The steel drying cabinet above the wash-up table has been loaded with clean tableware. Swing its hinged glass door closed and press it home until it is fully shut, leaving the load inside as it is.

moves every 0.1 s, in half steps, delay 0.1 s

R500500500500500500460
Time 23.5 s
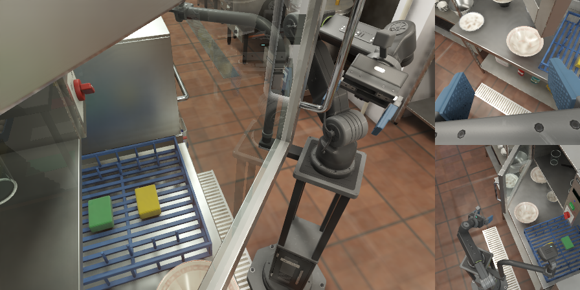C545 R563590360443548433420486559094

R497502497504502500460
R495504492513504500460
R491508484522506500500
R485510477526508499460
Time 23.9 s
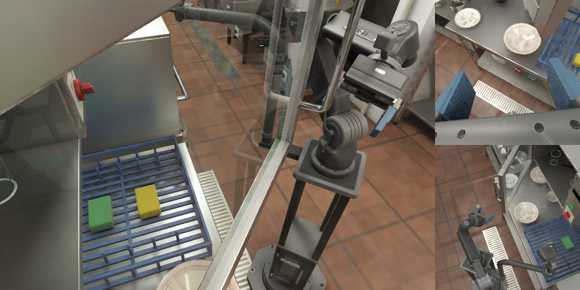C545 R563591359442551436421484559092

R480512473528508500460
R476512472530508500460
R473512471531508503460
R467512468530508505460
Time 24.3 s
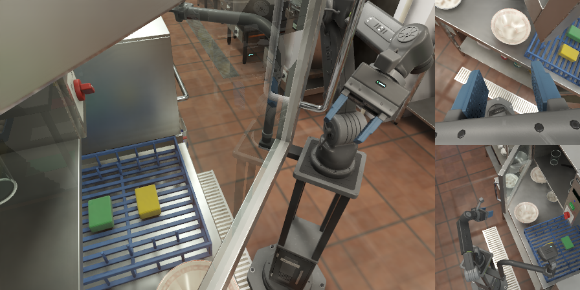C545 R558593353439564454425470559051

R461510468527510512460
R456506471523510519462
R454502474517508523500
R456498481510506525500
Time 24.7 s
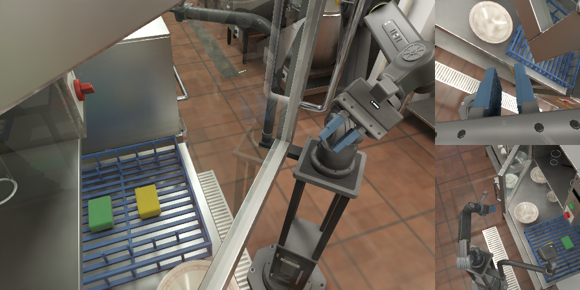C545 R549595346430565471433452556015

R461496490504504525500
R467496496503504520500
R479498499502502511500
hold
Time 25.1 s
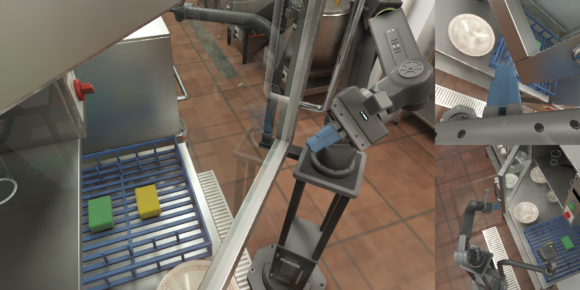C545 R541595344419554476443440556000

R500500500499500502500
hold
R500500500
R493500502499502504500
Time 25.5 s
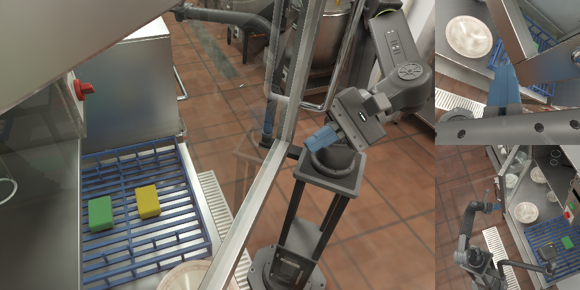C545 R541595344419553476444439556000

R483500506499504508500
R465500513500504513500
R447498521500506513500
R431498530498508510500
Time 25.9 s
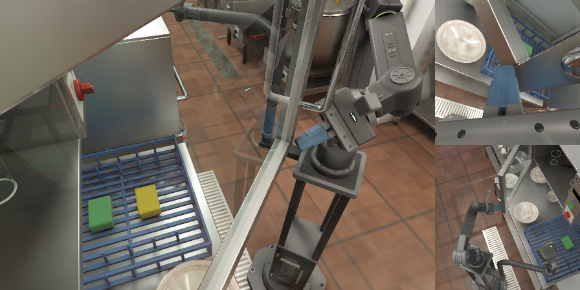C545 R536595346415547478449436558000

R418500537499510508500
R411502539498510506500
R407504538497510503500
R404504534497510501500
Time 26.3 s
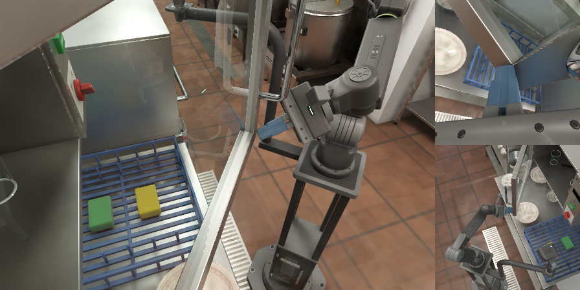C545 R518595353411543483456435562000

R403504532498510499500
R402502527496510499500
R402502521494510498500
R400502516494508498500
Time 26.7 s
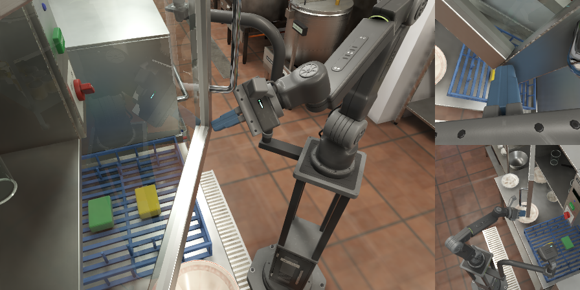C545 R497596360411544488460437566000

R398502509494506500500
R398502504494506500500
R400500499494506500500
R404498494493506502500
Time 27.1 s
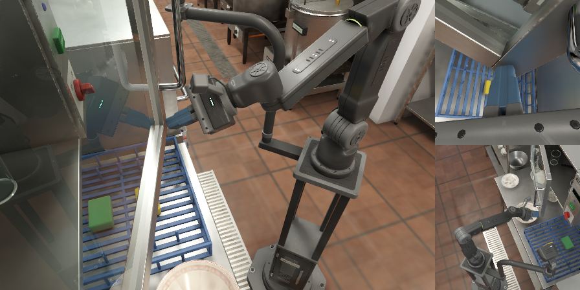C545 R476596362411544491463440571000

R411498492493506502500
R421500490493504502500
R434498488495502502500
R447498489495502502500
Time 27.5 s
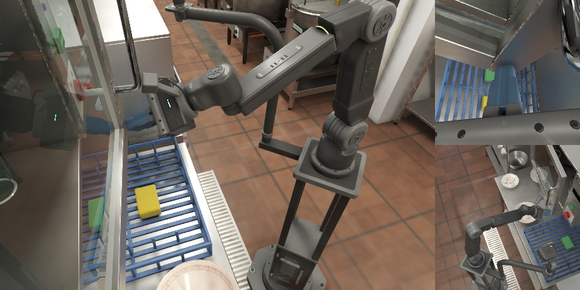C545 R458596360410543492466443575000

R457498488
R466498489497502501500
R471498491497502501500
R477498493
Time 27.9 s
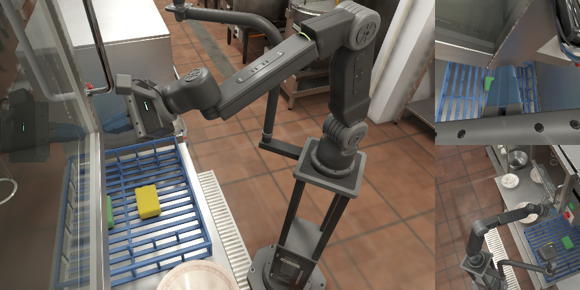C545 R450596358410543492467445576000

R481500495
R484500496499500502500
R484500496
R489500496497502501500
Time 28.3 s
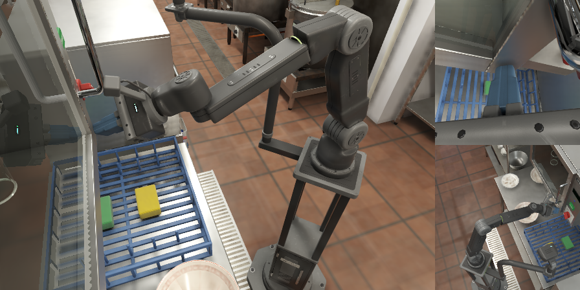C545 R446596357409542492468445577000

hold
R493500497500500500500
hold
hold
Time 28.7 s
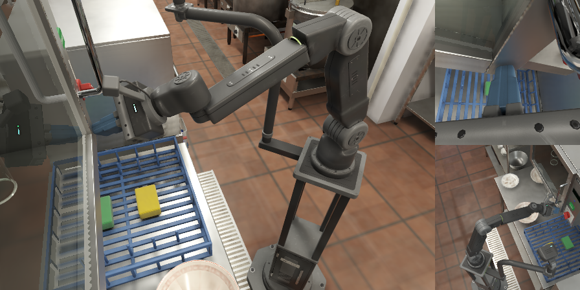C545 R446596357409542493468445578000

R494498498500500500540
R506496500500500500540
R524492505500500500540
R550488510500500500540
R570484513500500500540
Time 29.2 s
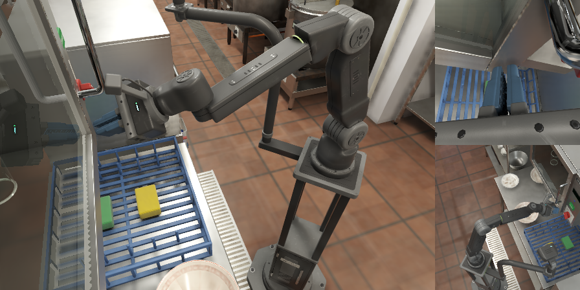C545 R448595358409542493468445578009

R579484517500500500540
R579484517500500500540
R575484517500500500540
R569486515500500500540
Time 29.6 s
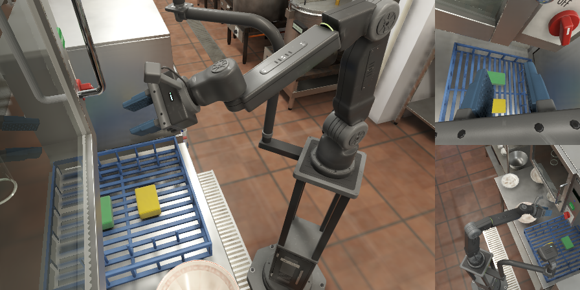C545 R461592360409541492469445578040

R557490513501500498540
R543492510
R528494506
R518496504
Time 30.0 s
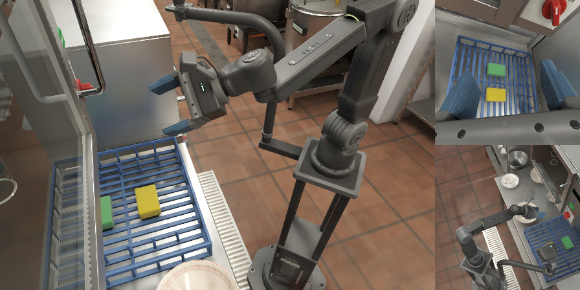C545 R475589363409542492468445578076

hold
hold
hold
R500500500
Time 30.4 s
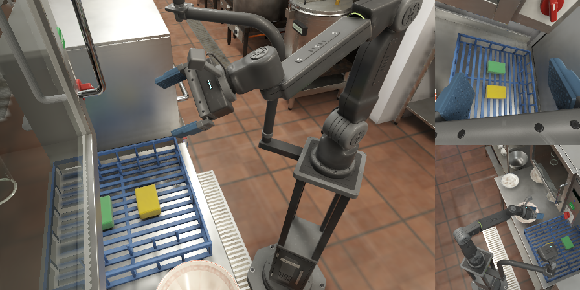C545 R478589364409542492468445577094

hold
hold
hold
hold
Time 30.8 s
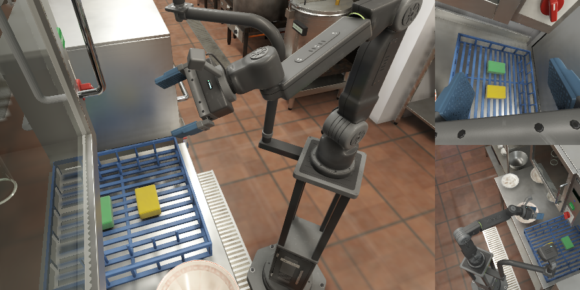C545 R478589364410542492468445577094

hold
hold
hold
hold
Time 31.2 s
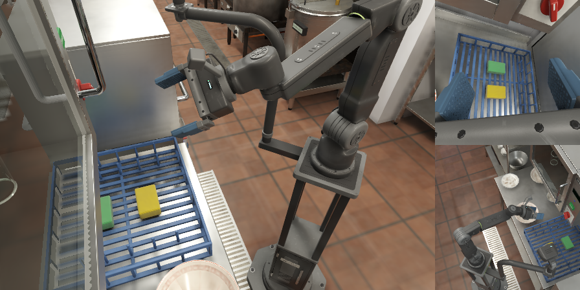C545 R478589364410542492468445577094

done
